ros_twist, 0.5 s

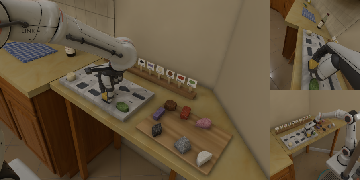R 576 110 59, 0 0 -100, 53 85 0, 40, tips 22 36 177, 34 97 178, 9 96 178, -14 60 82, -31 58 74. Base. Camera 56 -392 604, 67 46 -58, 59 -81 4

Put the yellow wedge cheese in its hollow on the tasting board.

twist: {linear: {x: 0.001, y: 0.000, z: -0.023}, angular: {x: 0.02, y: 0.01, z: 0.02}}
gripper: {position: 0.044}
thumb: {thumb_x: -0.001, thumb_y: -0.020, thumb_z: 0.003}
index: {index_x: 0.000, index_y: 0.009, index_z: 0.000}
middle: {middle_x: 0.000, middle_y: 0.012, middle_z: 0.003}
ring: {ring_x: 0.000, ring_y: 0.000, ring_z: 0.000}
little: {little_x: 0.000, little_y: 0.000, little_z: 0.000}
cmd_vel: {linear: {x: 0.000, y: 0.000}, angular: {z: 0.000}}
